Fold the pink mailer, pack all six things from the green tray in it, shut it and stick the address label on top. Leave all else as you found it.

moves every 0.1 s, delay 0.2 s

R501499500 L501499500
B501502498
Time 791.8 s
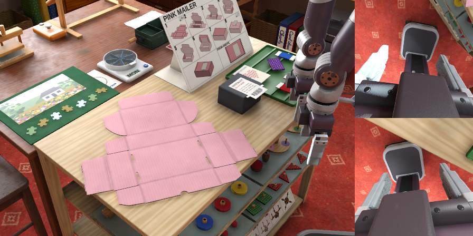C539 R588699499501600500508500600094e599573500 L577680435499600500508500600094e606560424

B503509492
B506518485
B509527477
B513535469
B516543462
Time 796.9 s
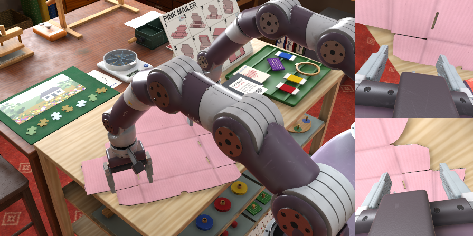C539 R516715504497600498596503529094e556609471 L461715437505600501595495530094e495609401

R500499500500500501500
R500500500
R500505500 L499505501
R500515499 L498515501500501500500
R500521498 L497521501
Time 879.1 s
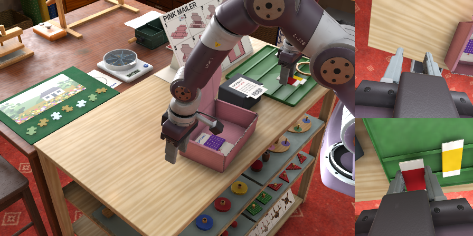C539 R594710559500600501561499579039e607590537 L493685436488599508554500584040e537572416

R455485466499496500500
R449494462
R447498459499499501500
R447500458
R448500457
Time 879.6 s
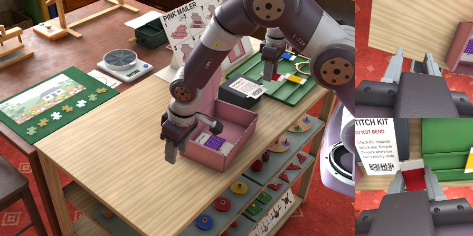C539 R572699543501600501554498584039e597580521 L493686436488599508554500584040e537572416

R450500455
R454500454
R457501452
R461503453
R466507455
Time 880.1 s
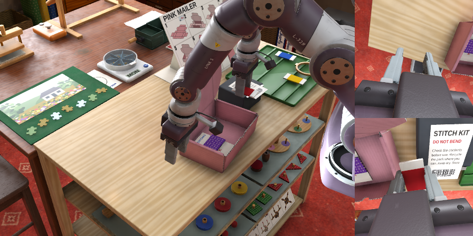C539 R544699518501600501554498584039e580584502 L493686435488599508554500584040e537572416

R473517464
R483531477
R492540488
R497541494
R499537496
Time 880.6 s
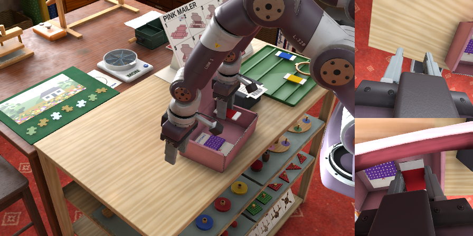C539 R532711503501600501554499584039e569595493 L493686435488599508554500584040e537572416

R501529498
R502519499
R501508500
hold
hold
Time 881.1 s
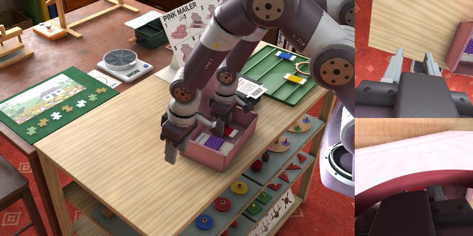C539 R532724502501600501553499584039e566606494 L493686435488599508554500584040e537572416

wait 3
R501500501
hold
hold
R502500501500500500514
R502500501500500500513
R501500500
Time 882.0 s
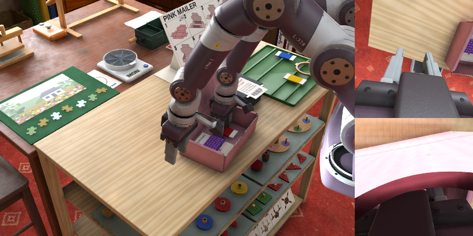C539 R532724502500600500554499584039e566606494 L493686435488599508554500584040e537572416

hold
R502489500
R503471500
R506455501
R510448503
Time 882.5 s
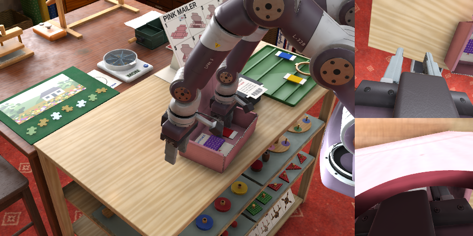C539 R532721502500600500554500584052e567601494 L492686435488599508554500584040e537572416

R517454512499500500500
R525468527
R531483542
R535492551
R539497553
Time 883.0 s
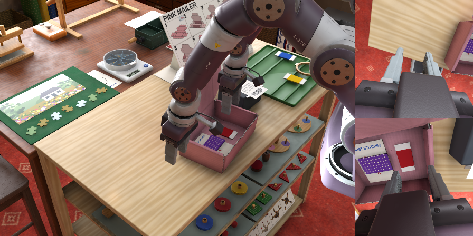C539 R540700510499600500553501584052e578584499 L493686435488599508554500584040e537572416

R543498551
R547498548
R550499545
R551500544
R552500543
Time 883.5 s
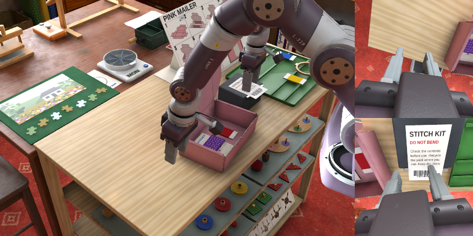C539 R559699533499600499553502584052e588582513 L493686435488599508554500584040e537572416

R552500543
R551501543
R550506542502501499500
R549514540502502499500
R547523538501504499500
